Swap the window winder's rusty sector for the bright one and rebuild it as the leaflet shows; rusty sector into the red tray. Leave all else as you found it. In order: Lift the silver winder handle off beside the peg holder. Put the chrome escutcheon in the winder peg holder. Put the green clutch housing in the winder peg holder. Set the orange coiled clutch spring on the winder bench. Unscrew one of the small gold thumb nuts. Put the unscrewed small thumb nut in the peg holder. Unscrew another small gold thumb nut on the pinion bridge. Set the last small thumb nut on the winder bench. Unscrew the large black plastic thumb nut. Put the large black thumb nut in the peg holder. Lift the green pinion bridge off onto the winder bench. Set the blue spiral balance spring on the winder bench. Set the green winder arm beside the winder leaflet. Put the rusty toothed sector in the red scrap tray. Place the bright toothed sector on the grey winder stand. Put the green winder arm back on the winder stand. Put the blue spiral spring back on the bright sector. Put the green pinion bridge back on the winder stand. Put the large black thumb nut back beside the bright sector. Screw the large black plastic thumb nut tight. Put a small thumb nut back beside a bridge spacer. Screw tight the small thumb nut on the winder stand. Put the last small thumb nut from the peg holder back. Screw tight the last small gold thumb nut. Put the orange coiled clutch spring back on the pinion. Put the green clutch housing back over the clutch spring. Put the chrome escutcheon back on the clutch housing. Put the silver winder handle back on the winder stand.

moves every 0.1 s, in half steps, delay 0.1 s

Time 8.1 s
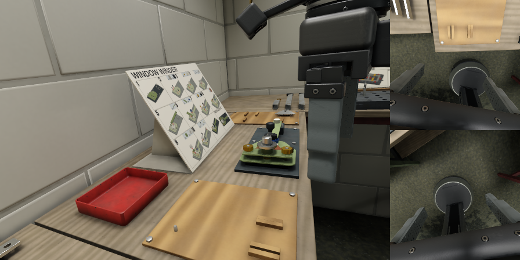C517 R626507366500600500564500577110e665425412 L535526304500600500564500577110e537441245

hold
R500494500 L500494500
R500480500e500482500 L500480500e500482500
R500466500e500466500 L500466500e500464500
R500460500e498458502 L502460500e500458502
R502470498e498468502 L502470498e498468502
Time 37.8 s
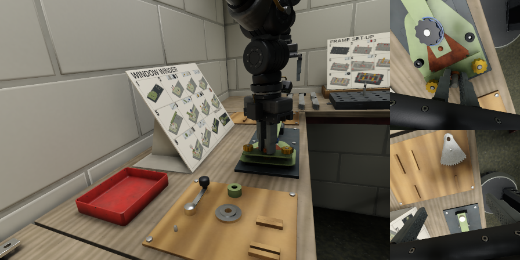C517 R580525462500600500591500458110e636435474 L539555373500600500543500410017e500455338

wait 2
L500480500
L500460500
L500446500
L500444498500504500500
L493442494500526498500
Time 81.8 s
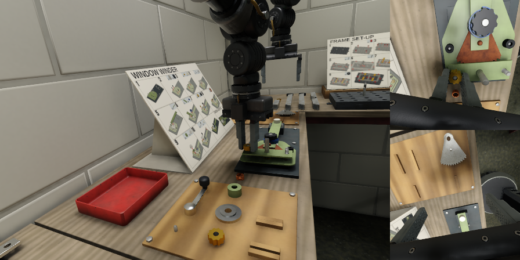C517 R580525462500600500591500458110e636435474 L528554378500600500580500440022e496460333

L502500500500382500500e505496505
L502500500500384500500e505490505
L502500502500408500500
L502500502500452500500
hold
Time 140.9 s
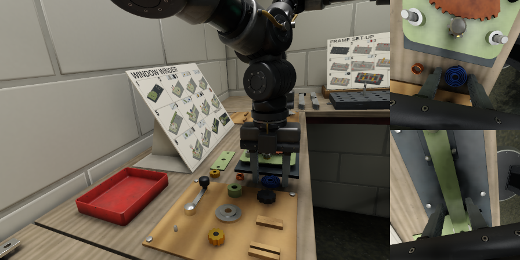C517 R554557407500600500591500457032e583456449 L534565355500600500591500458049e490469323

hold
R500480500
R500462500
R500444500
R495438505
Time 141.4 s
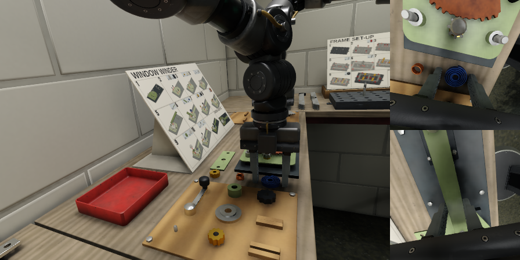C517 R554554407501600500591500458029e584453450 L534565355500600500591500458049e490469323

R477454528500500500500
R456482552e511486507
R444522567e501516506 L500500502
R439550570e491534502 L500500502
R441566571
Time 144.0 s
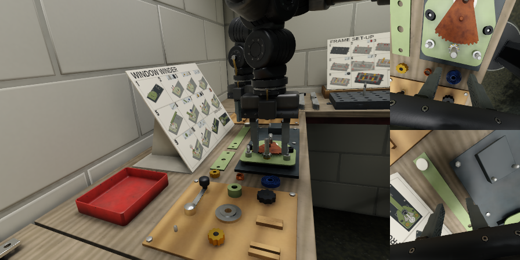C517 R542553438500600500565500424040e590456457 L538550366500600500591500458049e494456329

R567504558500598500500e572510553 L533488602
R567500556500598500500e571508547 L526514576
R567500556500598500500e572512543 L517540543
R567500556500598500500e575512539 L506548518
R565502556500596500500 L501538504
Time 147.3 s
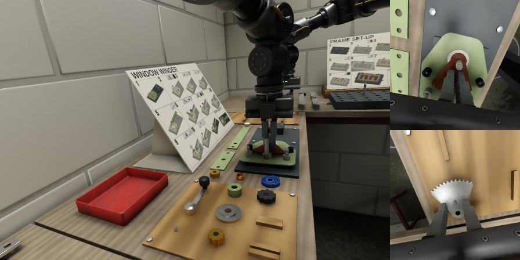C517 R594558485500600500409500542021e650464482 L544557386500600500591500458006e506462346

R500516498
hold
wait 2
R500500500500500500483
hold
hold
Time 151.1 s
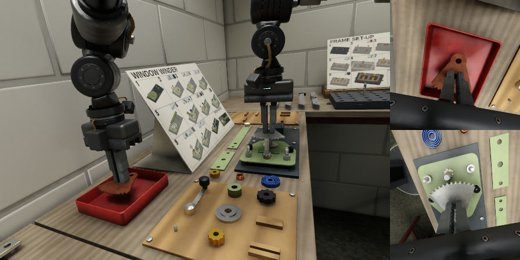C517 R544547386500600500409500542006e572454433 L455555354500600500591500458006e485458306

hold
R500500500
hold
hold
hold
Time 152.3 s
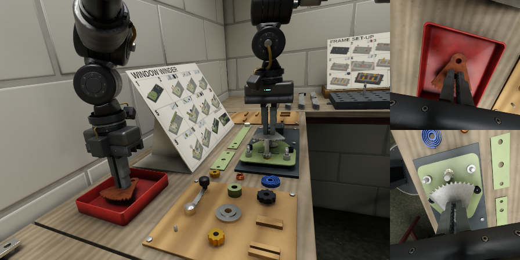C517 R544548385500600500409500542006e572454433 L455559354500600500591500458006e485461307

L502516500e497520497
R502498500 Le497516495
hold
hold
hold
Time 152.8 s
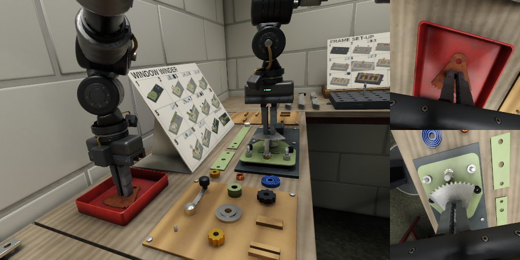C517 R544548385500600500409500542006e572455433 L456563354500600500591500458006e485465307

hold
L500502500500500500540
L500502500500500500540
L500502500500500500540
L500500500500500500529
hold
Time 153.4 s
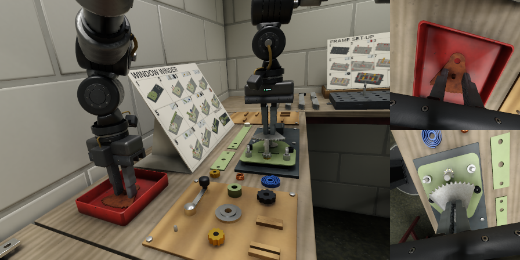C517 R544548385500600500409500542006e572455433 L455563354500600500591500458034e485465307

hold
hold
R500504500
R500508500
R502508500
R502504500
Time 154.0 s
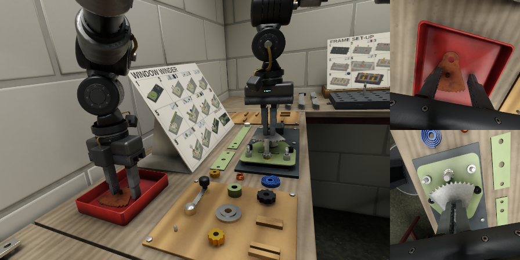C517 R544549385500600500409500542006e572455433 L455563354500600500591500458049e485465307

R500504500
R500504500
R500506500
R500510500
R500512500
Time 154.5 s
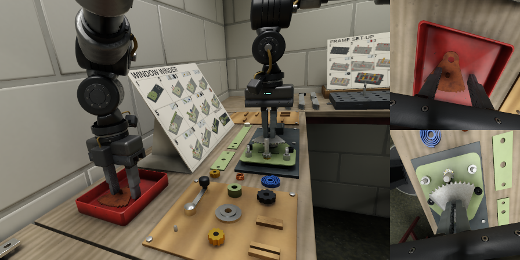C517 R544550385500600500409500542006e572456433 L455563354500600500591500458049e485465307

R502510500
R502508500
R500506500
R500504500
R500502498
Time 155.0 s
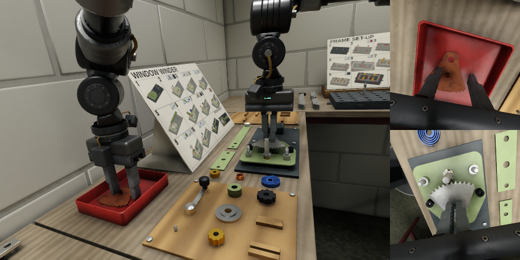C517 R544553386500600500409500542006e571459433 L455563354500600500591500458049e485465307

R500504498
R500504500
R500506500
R500508500
R500512500
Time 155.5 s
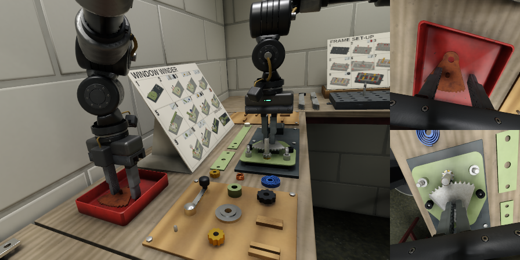C517 R544555385500600500409500542006e571460433 L455563354500600500591500458049e485465307

R502512500
R502508500
R500506500
hold
R500498500
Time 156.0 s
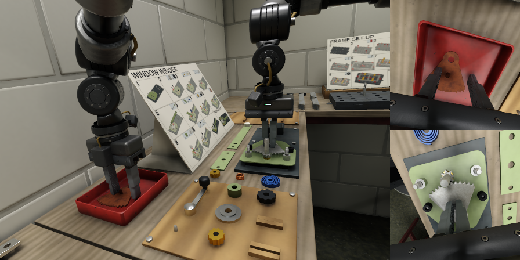C517 R544557386500600500409500542006e571462433 L455563354500600500591500458049e485465307

hold
hold
hold
hold
hold
R500500498500500500511
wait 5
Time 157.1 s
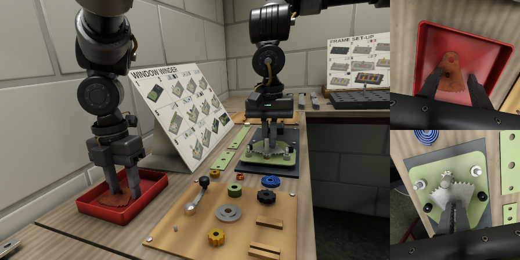C517 R544557385500600500409500542006e571462433 L455563354500600500591500458049e485465307

hold
hold
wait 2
R500480502500498500523 L502480500
R499460504500492500500 L510462500
R498452518500466500500 L537452500
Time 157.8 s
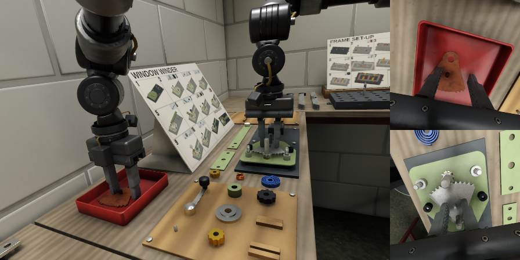C517 R544556385500600500409500542031e571461433 L456562354500600500591500458049e485465307

R497460532500438500500 L570458497
R492480543500418500500 L597472499
R489500547500408500500e516476518 L609490500
R487512548500404500500 L611500500e500490492
R487514548500402500500 L611502500
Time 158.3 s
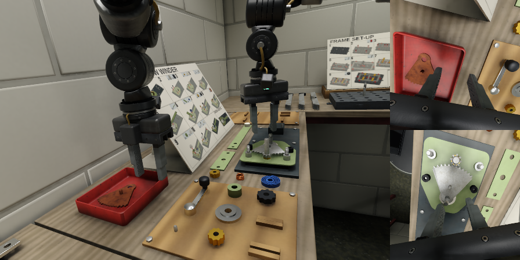C517 R542549393500600500401500488040e575452437 L474554354499600500591501458049e484458300

R489514547500402500500 L615500499
R491514549500402500500 L615500499
R491514549500402500500 L613500499
R489514547500402502500e510486508 L611502500
R489514549500402502500e509484506 L613502501
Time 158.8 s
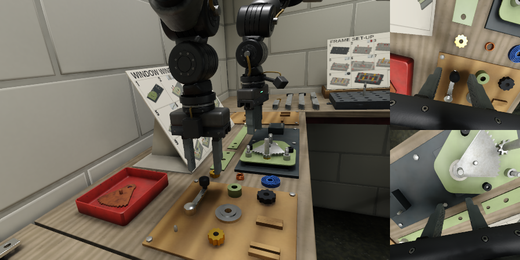C517 R539552406500600500445501417040e578450441 L503554354499600500591501458049e484458303

R489512549500402500500 L613502499
R489512549500404500500e508504512 L605506497e523504569
R489514549500402500500e511522523 L595514499
R489514549500402500500e511524523 L564524500
R489514547500404500500e512522521 L533528501
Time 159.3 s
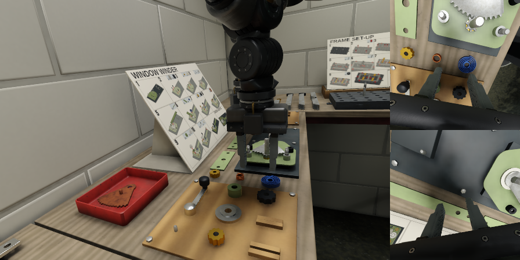C517 R536556418500600500528500404040e580450444 L530555354500600500591501458049e489460319

R490514545500408500500e509520516 L511520498
R489514539500414500500e507520514 L502508498
R493512531500434500500e504514509
R497514522500456500500e503516507
R497508512500478500500e500510502
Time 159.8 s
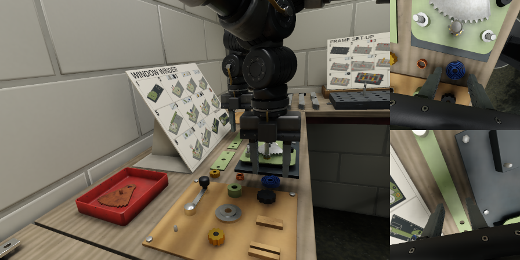C517 R534560429500600500587500450040e582455447 L534559355500600500591500458049e491463323

R500504502
hold
hold
hold
R500508500
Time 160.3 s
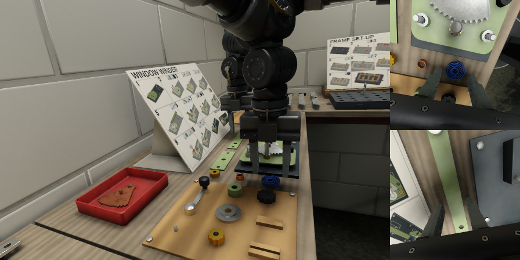C517 R533561430500600500591499459040e582456448 L534559355500600500591500458049e490463323

R500518500500502502500
R500524498
R500520498
hold
hold
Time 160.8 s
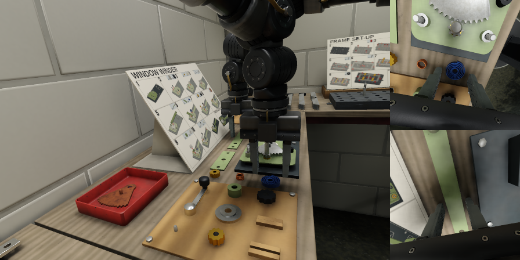C517 R533565430500600500591500458040e581459448 L534559355500600500591500458049e490463323

R500500500
hold
hold
R500500500500500500460
hold
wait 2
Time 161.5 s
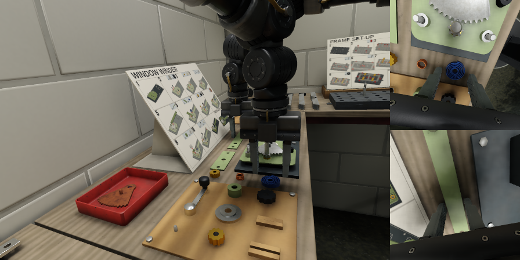C517 R533565430500600500591500458030e581460448 L534559355500600500591500458049e490463323

hold
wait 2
R505484495
R513466487
R528450467
R542444448
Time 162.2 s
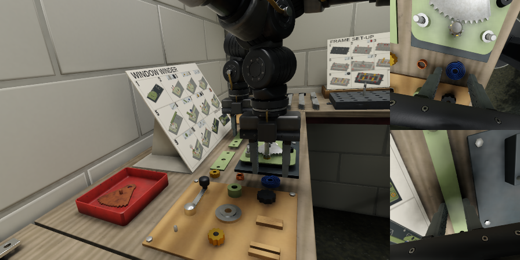C517 R534562429500600499591500458029e582457449 L534559355500600500591500458049e490463323

R555444437502500498500
R559446429
R559450429
R556458435
R542478452
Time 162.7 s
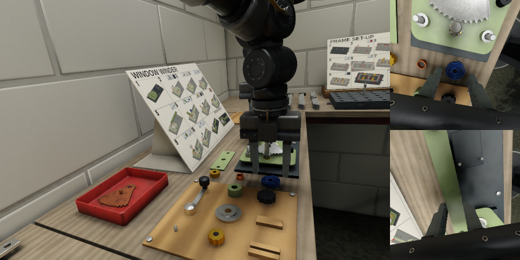C517 R548549414499600501591501458029e586446449 L534559355500600500591500458049e490463323

R525498471
R511510486
R503512495
R500508500
R500506500
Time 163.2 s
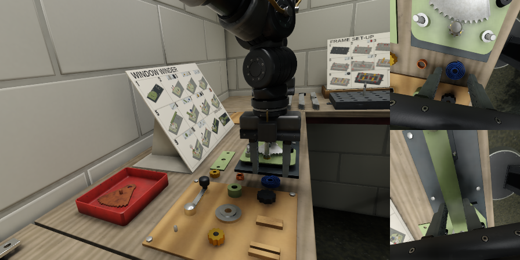C517 R554548406500600500591500458029e585446448 L534559355500600500591500458049e490463323

hold
hold
R500500500
hold
hold
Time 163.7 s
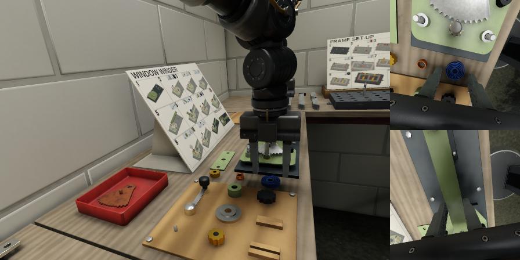C517 R554549407500600500591500458029e584446448 L534559355500600500591500458049e490463323

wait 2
R502502498
R502504498
R500506500
R500504500
R500504500
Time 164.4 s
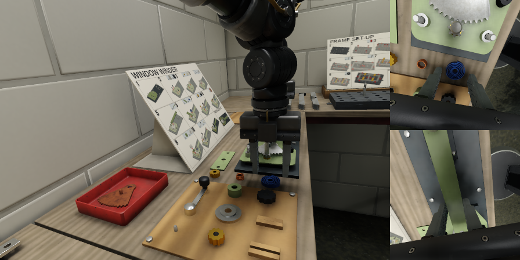C517 R554550406500600500591500458029e584447448 L534559355500600500591500458049e490463323

R500504500
R500508500e497500497
R500510500
R500510500
R500508498
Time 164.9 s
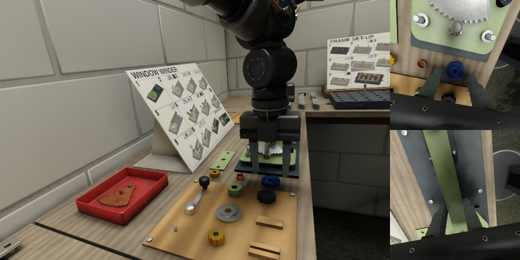C517 R554553406500600500591500458029e583448448 L534559355500600500591500458049e490463323

R502506500
R502506500
R500504500
R500506498
R500508500
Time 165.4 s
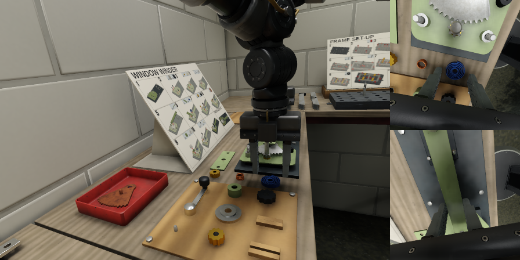C517 R554554406500600500591500458029e583450448 L534559355500600500591500458049e490463323

R500510500
R500510500
R502508500
hold
hold
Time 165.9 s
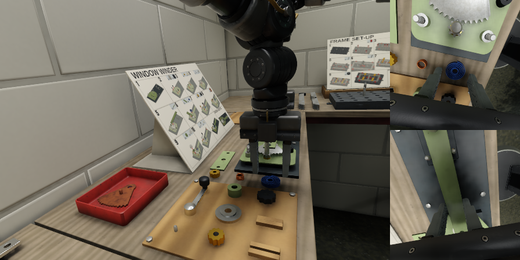C517 R554557406500600500591500458029e582452448 L534559355500600500591500458049e490463323

hold
R500500500500500500511
hold
hold
hold
hold
